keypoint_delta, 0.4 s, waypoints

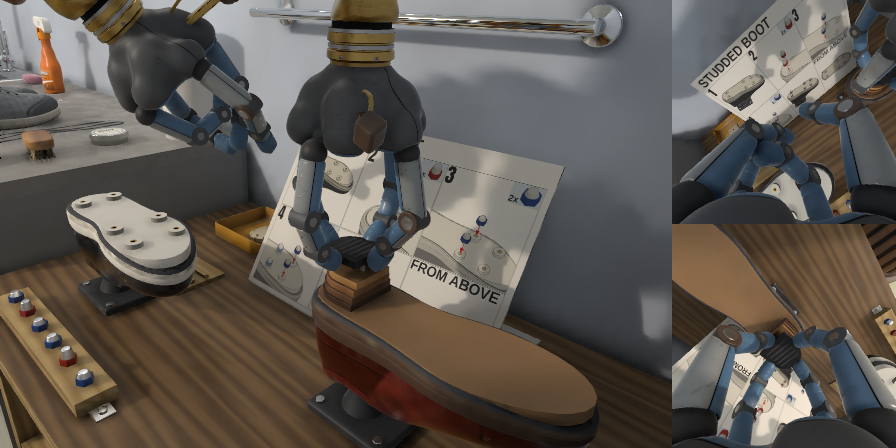R 22 229 483, 0 100 1, -73 -1 68, 45, tips 0 -32 178, 31 0 178, 0 33 179, -32 0 178. L -111 161 632, 60 74 30, 65 -23 -72, 65, tips 0 43 179, -6 0 165, 0 -42 179, 26 0 114. Camera 434, 1 39 92, 100 -2 0

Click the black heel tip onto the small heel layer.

R501500500490500509511501489t498525487i472497485m490458472r543507470 L503501499t500500499i500500500m500499501r500500500
